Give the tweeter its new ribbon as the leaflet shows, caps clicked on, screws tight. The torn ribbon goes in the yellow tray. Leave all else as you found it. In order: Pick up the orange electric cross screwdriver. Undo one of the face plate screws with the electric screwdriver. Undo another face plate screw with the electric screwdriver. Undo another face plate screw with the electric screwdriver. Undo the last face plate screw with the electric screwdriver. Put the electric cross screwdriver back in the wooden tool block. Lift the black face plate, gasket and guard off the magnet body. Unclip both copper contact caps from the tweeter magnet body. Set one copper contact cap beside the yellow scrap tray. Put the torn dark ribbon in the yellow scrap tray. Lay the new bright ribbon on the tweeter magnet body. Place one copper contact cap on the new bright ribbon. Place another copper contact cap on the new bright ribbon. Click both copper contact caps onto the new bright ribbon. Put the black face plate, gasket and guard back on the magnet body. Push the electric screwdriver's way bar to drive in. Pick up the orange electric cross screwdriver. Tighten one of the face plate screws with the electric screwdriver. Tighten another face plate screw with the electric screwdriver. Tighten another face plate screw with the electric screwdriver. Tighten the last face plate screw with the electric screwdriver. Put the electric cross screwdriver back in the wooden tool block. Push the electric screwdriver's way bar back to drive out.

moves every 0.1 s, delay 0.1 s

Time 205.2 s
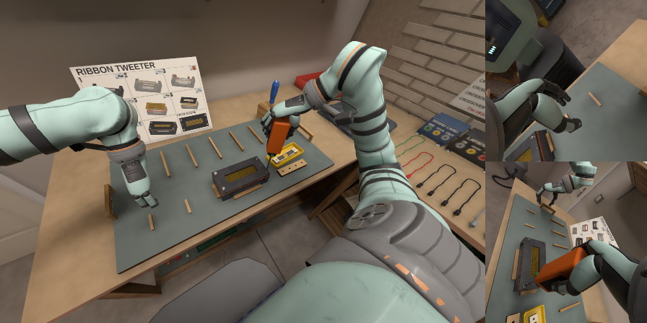C550 R532566332498600505402497519036t510513604i517561605m503562605e601577311 L451591298487597521450475583037t513485604i518436605m503435606e401535255

R500503499
hold
hold
hold
R500503500t507528492m500487496
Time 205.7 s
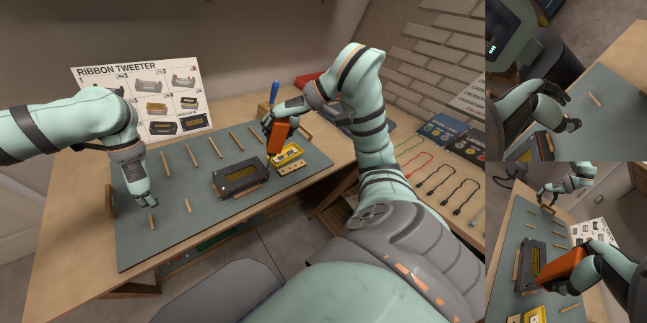C550 R532567332498600505402497518036t508514604i518561605m504563605e601578312 L451591299487597521450475583037t513485604i518436605m503435606e401535256

hold
hold
Rt511527494m499484496
R501504501t512527494
hold
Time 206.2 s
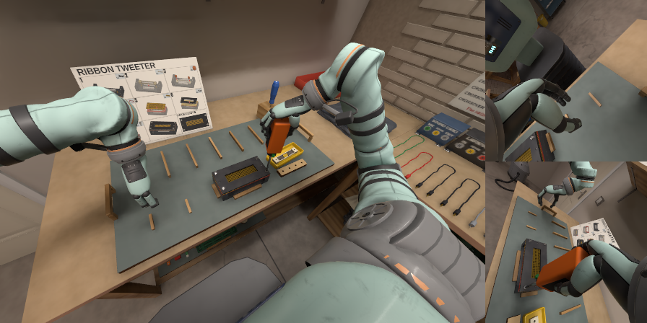C550 R531567332498600504401497517036t506514603i519561605m505565606e601578312 L451591299487597521450475583037t513485604i518436605m503435606e401535256

Rt513527493
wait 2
R501501501502497499500t514527493
R501498500502491499500
R502497500501489499500
R502496499501490500500
R501495498501494500500
